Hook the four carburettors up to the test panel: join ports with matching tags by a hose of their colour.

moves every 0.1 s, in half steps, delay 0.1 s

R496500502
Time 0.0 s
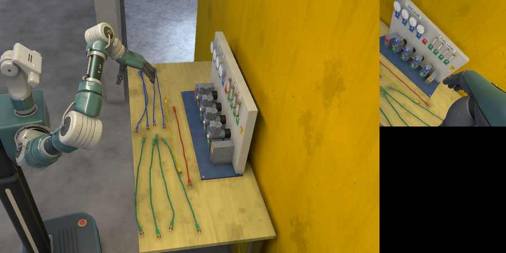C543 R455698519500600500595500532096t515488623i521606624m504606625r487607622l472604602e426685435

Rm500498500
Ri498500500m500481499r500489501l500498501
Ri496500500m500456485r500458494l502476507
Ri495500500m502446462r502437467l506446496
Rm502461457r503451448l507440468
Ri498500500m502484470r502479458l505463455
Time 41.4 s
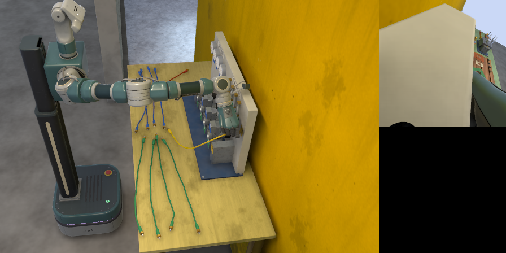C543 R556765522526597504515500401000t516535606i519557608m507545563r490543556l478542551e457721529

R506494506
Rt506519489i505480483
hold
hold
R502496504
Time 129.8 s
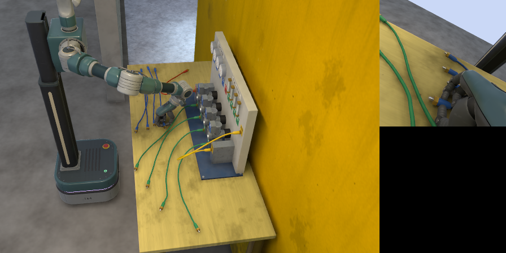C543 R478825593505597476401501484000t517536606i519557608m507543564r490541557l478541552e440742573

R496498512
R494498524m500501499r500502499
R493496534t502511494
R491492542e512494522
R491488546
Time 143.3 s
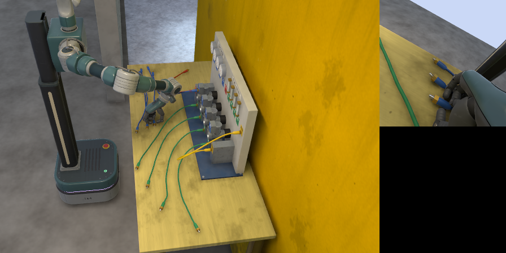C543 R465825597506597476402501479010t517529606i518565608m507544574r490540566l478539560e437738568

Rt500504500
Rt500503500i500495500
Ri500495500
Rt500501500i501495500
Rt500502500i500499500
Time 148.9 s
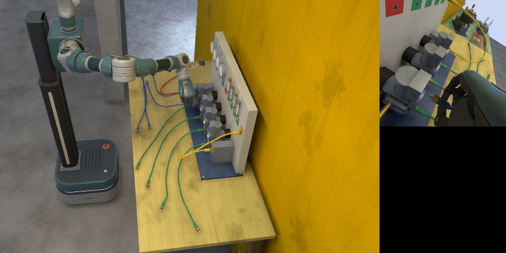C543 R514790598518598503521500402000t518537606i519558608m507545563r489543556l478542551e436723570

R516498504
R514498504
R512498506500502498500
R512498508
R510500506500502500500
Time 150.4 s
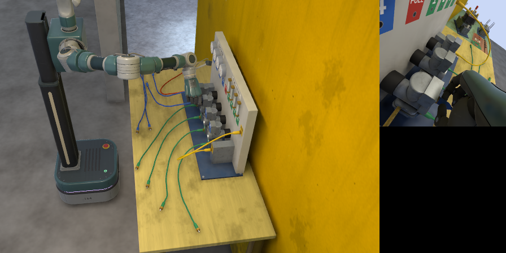C543 R519789599514599503521500402000t518537606i519558608m507545563r489543556l478542551e439724576

R496498502
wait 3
R496498502
hold
hold
Rt501511494i502489494
Rt499500500i500499500
Rt500499500i500501500
Rt500498500i499501500
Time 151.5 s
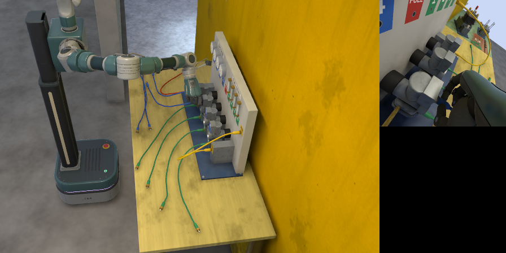C543 R519789599514599503521500402000t519536606i519558608m507545563r489543556l478542551e439724575

Rt500498500i500501499
Rt500497500i500502499
Rt500496501i500503499
Rt500498500
Ri499502500m500499505r500499502l500499501
Rt499500499m500498507r500498506l501498505
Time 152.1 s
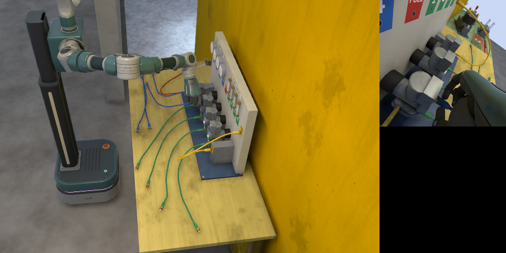C543 R519789599514599503521500402007t519531607i519562607m507545563r489543556l478542551e439724575

Rt499500500m500498507r500498504l501499504
Rm500500506r501497504l500499503
Rr501498504l501498503
Rm499501503
Rr500500502l501499502
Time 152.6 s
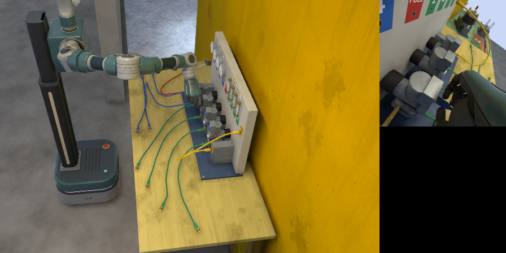C543 R519789599514599503521500402007t518531606i518563608m507543573r490539562l478539556e439724575

Rm500500501r499500502
Ri500499500r499501501l500501501
R496496502r500501501
R496490502r500501501l500501501
R490482500
R482474500
R468468497
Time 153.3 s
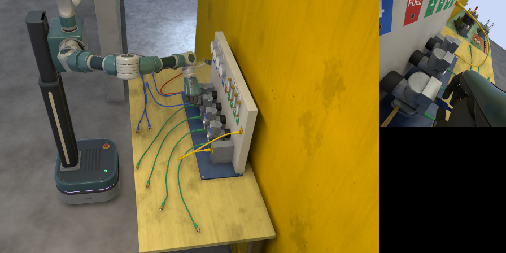C543 R518788599514599503521500402007t518531606i518563608m506543574r490540566l479539559e439723575

R454466495500506498500
R442472493500516498500
R434482493500526500500
R432494495500536500500
R434506495500544498500
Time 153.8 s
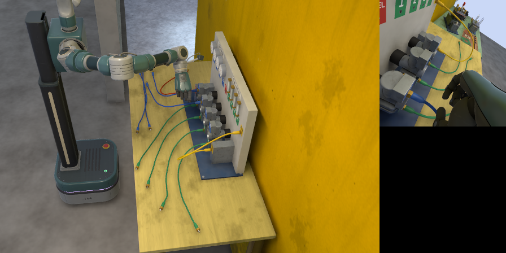C543 R505781597515599501510500401007t518531606i518563608m506543574r490540566l479539559e433719568

R436516495498548498500e498504496
R436522497498550498500e500504498
R438526497500552498500
R440530495500552498500
R440532497498550498500e500514494
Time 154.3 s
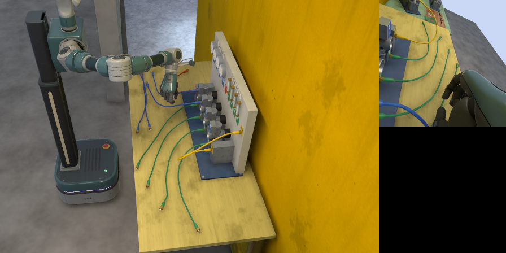C543 R489785595518598494467500406007t518531606i518563608m506543574r490540566l479539559e432721566

R440532497498550500500e500500500
R442530497498552500500e496504494
R442530497498552498500e494516486
R440532495498550498500e490520480
R442532497498550498500
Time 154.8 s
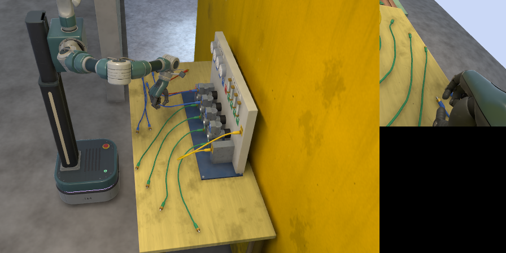C543 R473794593515598485427500432007t518531606i518563608m506543574r490540566l479539559e431723563

R442532497498550500500
R442532497498550500500
R442532495498552498500
R442530495498552498500
R446528495498548500500
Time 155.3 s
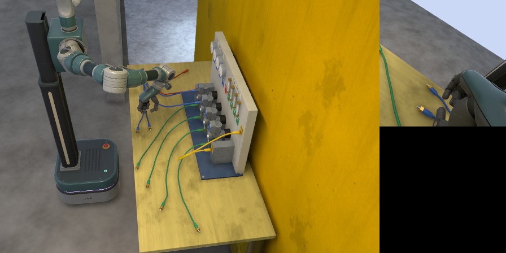C543 R457803592507597478404501473007t518531606i518563608m506543574r490540566l479539559e427729557

R452526497498542500500
R462520497498532500500
R474512500500522500500
R484506500500512500500
R492502502
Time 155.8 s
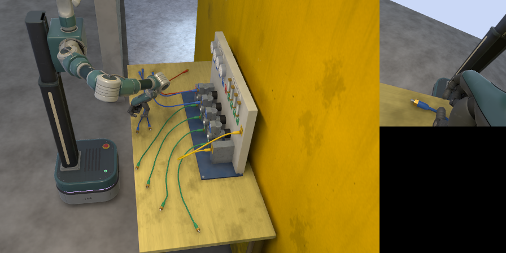C543 R446810590500597475400501507007t518531606i518563608m506543574r490540566l479539559e421733550

hold
hold
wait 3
R500500500
hold
hold
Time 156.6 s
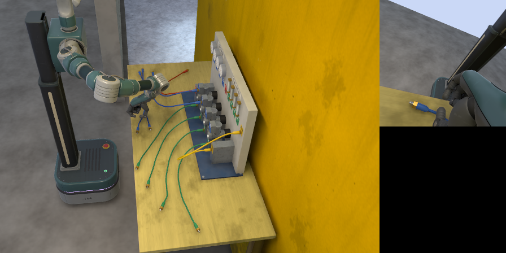C543 R446810590499597475400501509007t518531606i518563608m506543574r490540566l479539559e420734550

hold
R498506494500496500500t500498500i500502500
R498514486500490500500
R498526474500484500500
R497536470500482500500
R496540474500488500500
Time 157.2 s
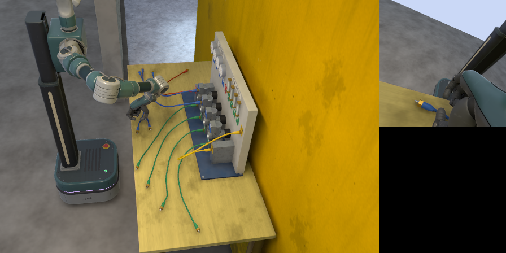C543 R446813587500597475400501502009t518530606i518565608m506543574r490540566l479539559e420735549

R498538484
R498532494
R498528500
R498520502
R498512502
